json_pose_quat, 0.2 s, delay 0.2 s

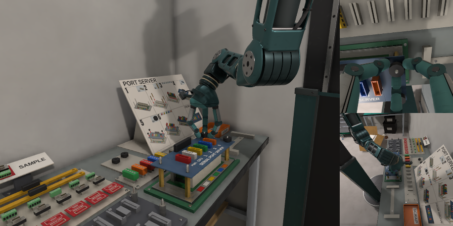R 55 -341 90, 0 0 -100, -100 6 0, 26, tips 0 -22 153, 19 11 153, -18 10 153. Base. Camera 415 270 320, -35 -91 -22, -93 37 -3
{"arm": {"position": [0.055, -0.341, 0.090], "rotation": [0.002, 0.687, -0.726, -0.001], "gripper": 0.026, "thumb": [0.000, -0.022, 0.153], "index": [0.019, 0.011, 0.153], "middle": [-0.018, 0.010, 0.153]}, "base": [0.000, 0.000, 0.000]}

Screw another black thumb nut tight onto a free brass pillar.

{"arm": {"position": [0.054, -0.341, 0.090], "rotation": [-0.002, 0.566, -0.824, -0.002], "gripper": 0.007, "thumb": [0.000, -0.013, 0.149], "index": [0.009, 0.006, 0.149], "middle": [-0.008, 0.005, 0.149]}}
